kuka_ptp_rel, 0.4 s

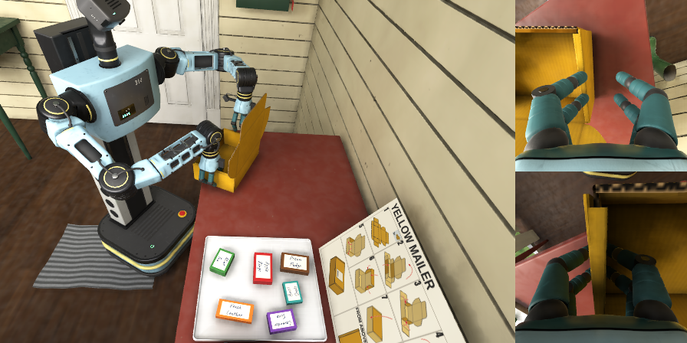R joints 66 14 -71 92 66 -103 -25, 445 -3 799, 1 -1 -100, -10 99 -1, 3, tips 18 -10 129, 19 9 129, -19 9 129, -19 -10 129. L joints 64 67 -57 118 88 -100 -37, 417 269 874, 1 -6 -100, -10 99 -6, 38, tips 18 28 131, 19 -26 130, -19 -26 130, -19 28 131. Torso joints 582. Base. Camera 897 -619 1594, -29 66 -69, 88 47 8

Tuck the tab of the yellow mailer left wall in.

R: PTP_REL {A1 -0.06, A2 0.11, A3 -0.01, A4 0.34, A5 -0.04, A6 -0.04, A7 0.20}
R: GRIP(0.0)
L: PTP_REL {A1 1.71, A2 -0.33, A3 1.39, A4 0.00, A5 1.78, A6 -2.42, A7 0.57}
L: GRIP(40.6)
L: SET_index({index_x 0.0, index_y 3.2, index_z -0.4})
L: SET_middle({middle_x 0.0, middle_y 2.1, middle_z 0.5})
